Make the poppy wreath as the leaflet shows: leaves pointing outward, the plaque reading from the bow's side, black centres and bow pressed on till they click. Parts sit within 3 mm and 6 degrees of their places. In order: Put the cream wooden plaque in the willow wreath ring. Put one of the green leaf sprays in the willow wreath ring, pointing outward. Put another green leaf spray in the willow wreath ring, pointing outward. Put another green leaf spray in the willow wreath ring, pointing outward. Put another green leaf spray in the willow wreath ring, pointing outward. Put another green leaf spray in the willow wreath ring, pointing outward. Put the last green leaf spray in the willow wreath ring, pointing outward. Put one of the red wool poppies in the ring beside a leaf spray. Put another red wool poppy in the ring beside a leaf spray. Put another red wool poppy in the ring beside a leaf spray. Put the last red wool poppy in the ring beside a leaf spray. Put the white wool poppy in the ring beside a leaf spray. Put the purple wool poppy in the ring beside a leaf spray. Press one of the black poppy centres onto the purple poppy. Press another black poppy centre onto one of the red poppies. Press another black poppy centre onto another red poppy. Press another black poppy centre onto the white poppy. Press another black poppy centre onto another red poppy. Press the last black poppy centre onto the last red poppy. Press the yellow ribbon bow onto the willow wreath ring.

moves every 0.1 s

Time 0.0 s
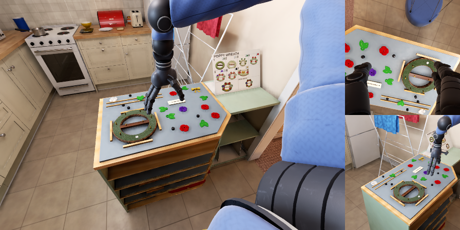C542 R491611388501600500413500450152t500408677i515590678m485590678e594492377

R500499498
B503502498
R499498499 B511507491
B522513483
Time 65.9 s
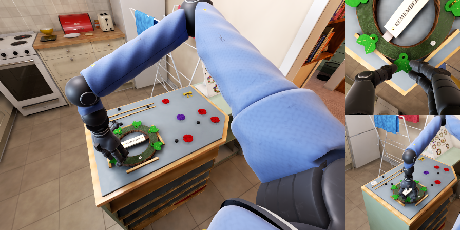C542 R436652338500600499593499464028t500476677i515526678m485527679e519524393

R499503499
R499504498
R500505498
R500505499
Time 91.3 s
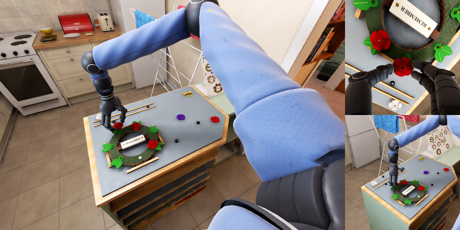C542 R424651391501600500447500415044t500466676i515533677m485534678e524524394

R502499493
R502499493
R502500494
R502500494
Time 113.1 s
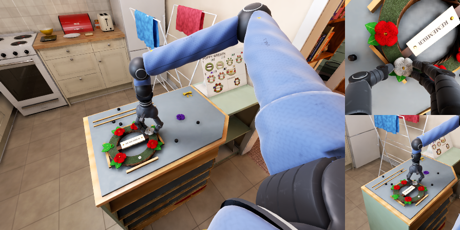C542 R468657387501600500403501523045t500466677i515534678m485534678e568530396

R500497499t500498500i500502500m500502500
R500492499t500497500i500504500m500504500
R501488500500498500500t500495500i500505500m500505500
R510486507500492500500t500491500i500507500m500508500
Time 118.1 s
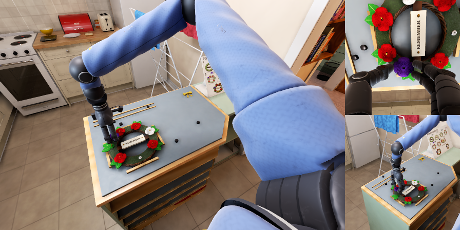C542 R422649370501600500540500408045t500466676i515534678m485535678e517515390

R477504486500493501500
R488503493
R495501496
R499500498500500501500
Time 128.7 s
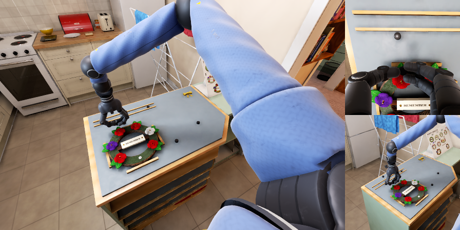C542 R421655392502600502590497544006t500483658i515512660m485513660e516517390

R506494435500500497500e489492495
R505500441500500497500e487498496
R504503451e485502496
R502504465500500498500e488504498
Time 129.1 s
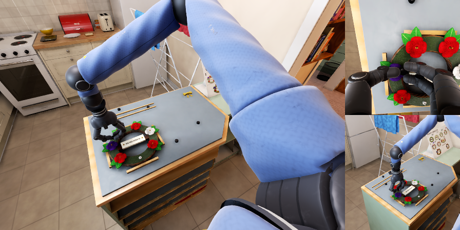C542 R424654369505600503590494544006t500483658i515512660m485512660e512514388

R501503480e492505499
R501502490
hold
hold
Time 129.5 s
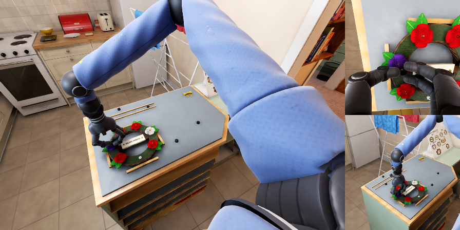C542 R425655362506600503589493544006t500483658i515512660m485512660e510515387

hold
R498499499500500499500
R495500499501500498500
R494501499502500497500
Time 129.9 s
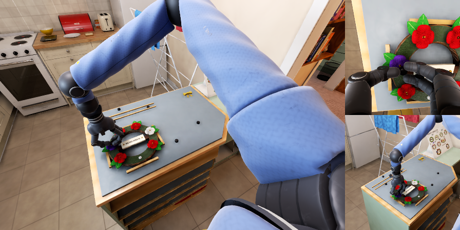C542 R424656362508600504589491544006t500483658i515512660m485512660e507515387

R494501499502500497500
R495501499502500498500
R497502499t500508497i500491495m500491496
R499502499501500499500
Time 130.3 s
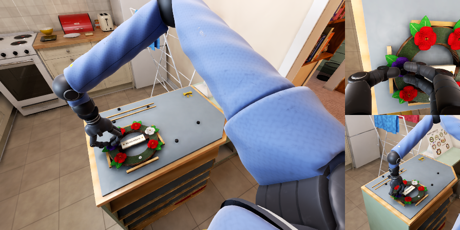C542 R422657362511599506589488544006t500483658i515512660m485512660e502515385

R500503499
R499504499
R499505499
R500505498
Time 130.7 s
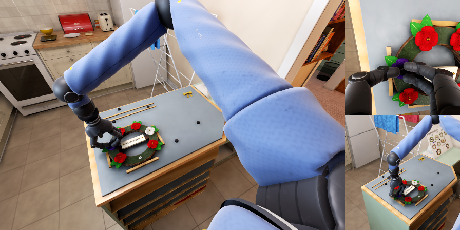C542 R422659362511599506589487544006t500483658i515512660m485512660e501517385

R500505498
R500507498
R500509498
R499499499t500508496i500492496m500492496
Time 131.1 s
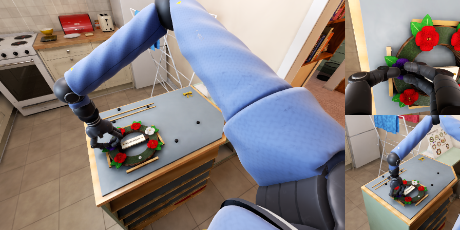C542 R422660363511599507589487544006t500483657i515512660m485513660e501517386

R500499499
hold
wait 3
R500498498
R500496498
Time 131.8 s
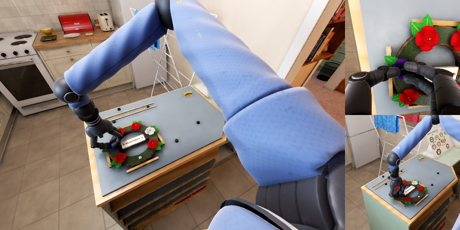C542 R422659362511599506589487544006t500483658i515512660m485512660e501517385

hold
hold
hold
Rt500504498i500496498m500496498
R499499499t500499500i500499500m500499500
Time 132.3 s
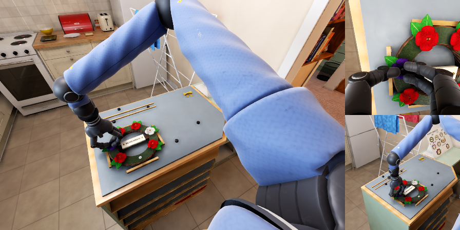C542 R422659362511599506589487544006t500483658i515512661m485512660e501517385

Rt500498500i500502500m500502500
Rt500497500i500503500m500503500
Rt500496500i500505500m500505500
Rt500493500i500510500m500509500
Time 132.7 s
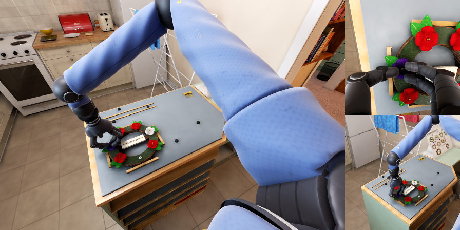C542 R422659362511599506589487544012t500480658i515515661m485515661e501517385

Rt500490501i500513500m500513500
Ri500511499
Rt500496500
R500496498t500498500m500502499
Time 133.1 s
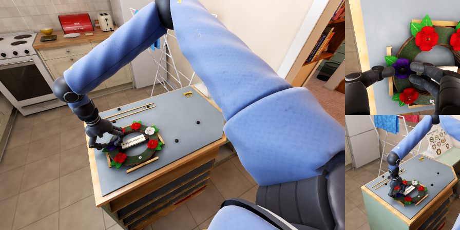C542 R422659362511599506589487544032t500472659i515526660m485527661e501517385

R500490498
R498486505
R495488518499499501500
R491492531498499502500
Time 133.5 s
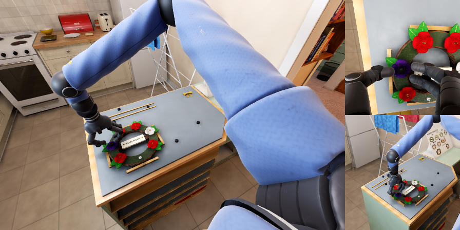C542 R421654366511599506589488545034t500471658i515528660m485527660e503514385

R488496544498499503500
R486499550498498504500e506506504
R485501552499498504500
R485503551499498504500
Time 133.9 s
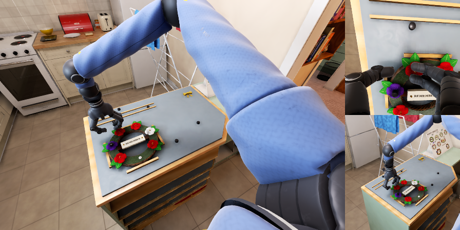C542 R415654387506600502588494547034t500471658i515528660m485527660e506516387

R486506551499498504500
R487509547499499503500
R489511538500499503500
R492512526
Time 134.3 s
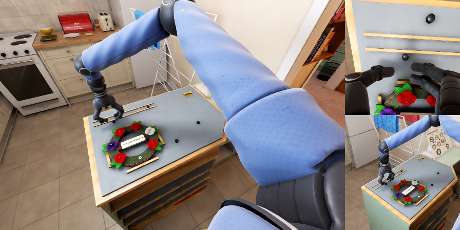C542 R409658405502600499587498549034t500471658i515528660m485527660e504523388

R496510513
R497506504501500501500
R499502499
hold
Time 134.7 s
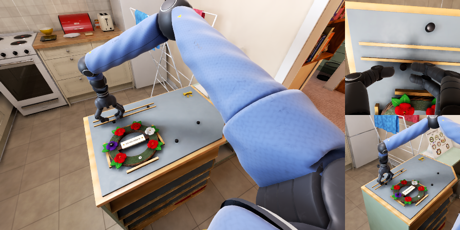C542 R408662411501600500587500549034t500471658i515528660m485527660e503526388

hold
hold
R500504499t500507500i500495500m500495500
R500510499
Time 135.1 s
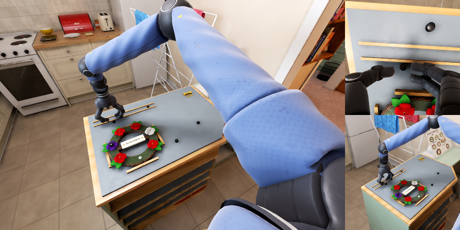C542 R408663411500600500587500549032t500472658i515527660m485527660e503526388

R500511499
R500508499i500495500m500495500
Rt500501500i500495500m500495500
R500501498t500502500i500495500
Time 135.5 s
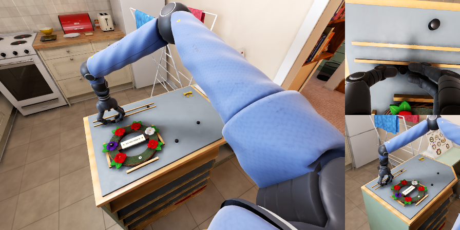C542 R408667411500600500587500549020t500478658i515521660m485520660e503529389

Rt500503500i500496500m500495500
R500500498t500504500i500496500m500495500
R502500495t500504500i500496501
R503499491t500504500i500496501m500495500
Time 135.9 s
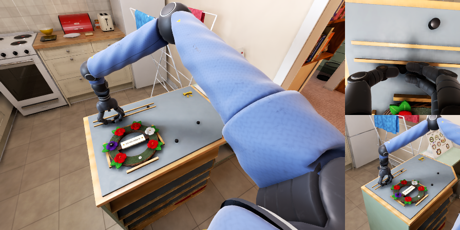C542 R408667411500600500587500549013t500481659i515517659m485516660e503529389

R504499490t500504500i500496501m500495500
R504499492t500499500i500501501
R502499495m500495501
Rt500500499i500499499m500501500
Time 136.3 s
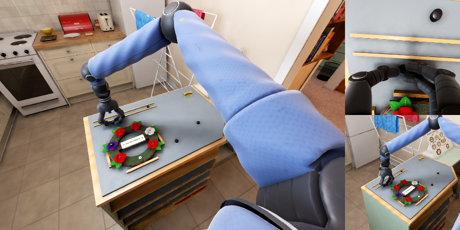C542 R410667408500600500587500549008t500482659i515515660m485510660e505529389

Rt500503499i500497499m500500499
Rt500504499m500500499
Ri500497499
hold
